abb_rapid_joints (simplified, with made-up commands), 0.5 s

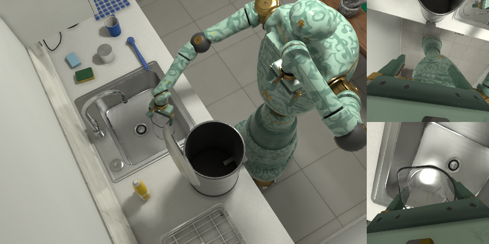R joints 72 18 -101 39 -103 62 -31, 610 -212 56, 19 12 -98, 58 -81 2, 99. L joints 138 37 -80 111 -92 138 -147, 251 140 581, 0 0 -100, 0 -100 0, 110. Torso joints 513. Camera 776 520 1678, -14 -37 -92, -87 48 -6
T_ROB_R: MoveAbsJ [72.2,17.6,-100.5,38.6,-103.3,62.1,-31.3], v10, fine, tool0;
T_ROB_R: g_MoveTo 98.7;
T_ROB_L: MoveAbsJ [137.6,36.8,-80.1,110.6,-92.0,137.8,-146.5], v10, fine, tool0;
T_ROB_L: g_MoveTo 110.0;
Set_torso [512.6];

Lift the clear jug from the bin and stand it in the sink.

T_ROB_R: MoveAbsJ [75.3,21.3,-101.5,46.6,-105.5,62.8,-26.4], v80, fine, tool0;
T_ROB_R: g_MoveTo 88.5;
T_ROB_L: MoveAbsJ [139.9,36.5,-79.3,109.8,-91.8,139.8,-147.4], v80, fine, tool0;
Set_torso [465.4];
